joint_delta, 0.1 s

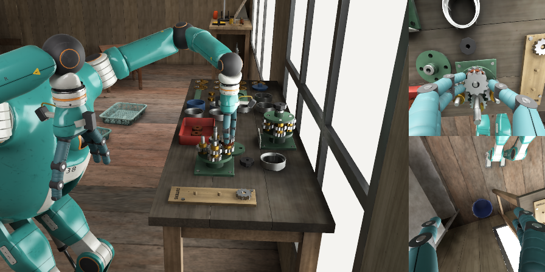R joints 124 98 -66 120 119 -104 -35, 387 -299 247, 1 1 -100, 0 100 1, 126, tips 0 -75 146, 12 74 147, -12 74 147. L joints 127 77 -97 99 -73 81 -36, 530 261 116, 0 0 -100, 15 -99 0, 39, tips 0 28 146, 12 -28 147, -12 -28 147. Torso joints 386. Base. Camera 841 -865 633, -30 86 -41, 94 33 1

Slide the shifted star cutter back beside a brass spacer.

L500500500500500500500483t500495498i500503499m500504500 B500500500
